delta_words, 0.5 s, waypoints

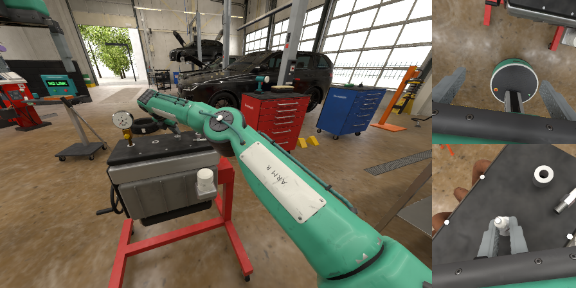R -201 288 676, 25 82 51, 90 0 -44, 16. L -401 -1 363, 0 100 0, 95 0 32, 110. Camera 336, 0 47 88, 100 0 0

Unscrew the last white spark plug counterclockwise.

R right 3 up 4 near 4 ccw 29 close 16 L left 1 tipaway 0
